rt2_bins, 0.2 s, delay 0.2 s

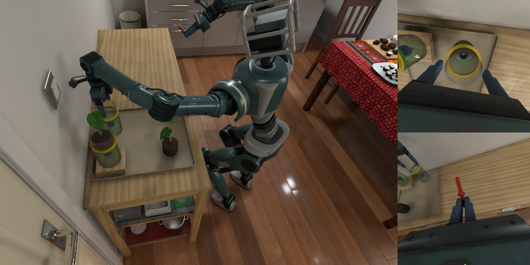R 443 44 284, 45 60 -66, 78 -62 -3, 7. L 418 562 162, 0 0 -100, 72 -69 0, 93. Base. Camera -291 881 870, 37 -52 -77, -76 -65 8

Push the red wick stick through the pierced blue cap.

0 130 160 113 146 123 157 254 131 99 151 128 128 128 132 128 128 128
